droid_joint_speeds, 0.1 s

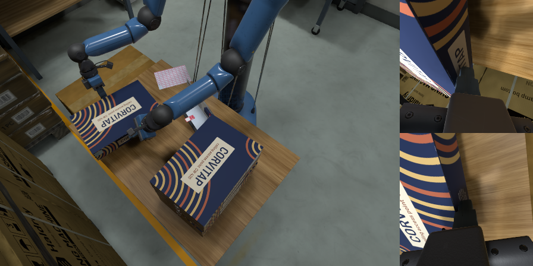R joints 19 18 75 18 -94 -2, 540 -305 792, 8 30 -95, -27 -91 -31, 0. L joints -19 21 61 33 -53 161, 605 -67 787, 34 -57 -75, 49 78 -38, 0. Torso joints 695. Base. Camera 850 471 1694, -40 -31 -86, -59 80 -1

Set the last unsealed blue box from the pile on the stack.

[-0.29, -0.20, 0.83, 0.11, -0.39, 0.68, 1.00, 0.37, 0.03, 0.56, 0.08, -0.87, -0.18, 1.00, 0.000, 0.000, 0.000, 0.00]
